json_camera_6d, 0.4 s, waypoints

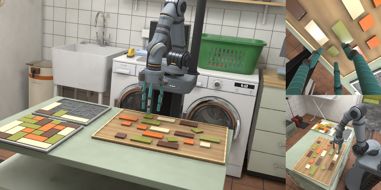R 36 68 1649, -9 96 28, -20 26 -95, 72. Camera 573, 9 -96 -27
{"arm": {"position": [0.036, 0.068, 1.649], "rotation": [0.976, 0.142, -0.167, -0.199, 0.255, -0.946], "gripper": 0.072}}

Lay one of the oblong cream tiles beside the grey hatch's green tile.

{"arm": {"position": [0.120, 0.084, 1.648], "rotation": [0.960, 0.161, -0.231, -0.266, 0.247, -0.932], "gripper": 0.072}}
